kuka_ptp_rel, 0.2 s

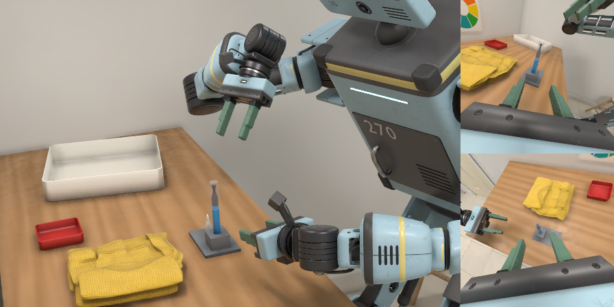R joints 104 39 -49 137 -115 108 64, 460 -142 246, 59 18 -79, 28 -96 0, 50. L joints 89 39 -69 88 140 -50 102, 533 38 102, -8 -97 -22, -100 7 4, 50. Torso joints 355. Base. Camera 1291 1120 739, -51 -79 -34, -82 56 -6

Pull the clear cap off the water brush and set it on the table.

R: PTP_REL {A1 0.99, A2 2.12, A3 -7.40, A4 -0.61, A5 -3.27, A6 -6.16, A7 1.17}
L: PTP_REL {A1 -2.80, A2 -2.66, A3 -2.21, A4 4.85, A5 -4.06, A6 14.68, A7 2.12}
SET_torso({t1 1.0})
